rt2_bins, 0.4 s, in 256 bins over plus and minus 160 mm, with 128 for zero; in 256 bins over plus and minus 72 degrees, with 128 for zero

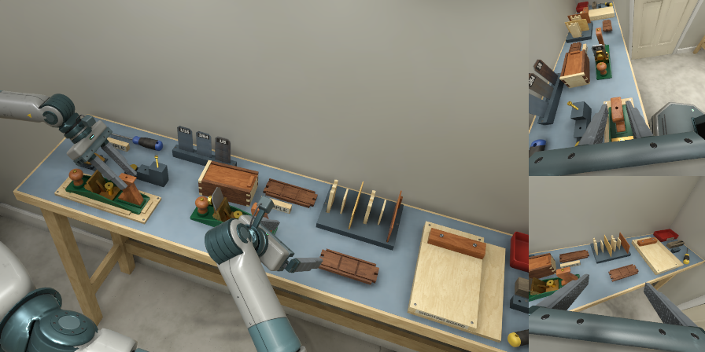R 565 -414 237, 73 -15 -67, -21 -98 0, 128. L 547 131 112, 19 -65 -74, -96 -28 0, 42. Base. Camera -80 -747 1200, 58 38 -72, 59 -81 4

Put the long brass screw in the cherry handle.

0 128 128 128 128 128 128 0 145 128 168 140 139 141 200 128 128 128
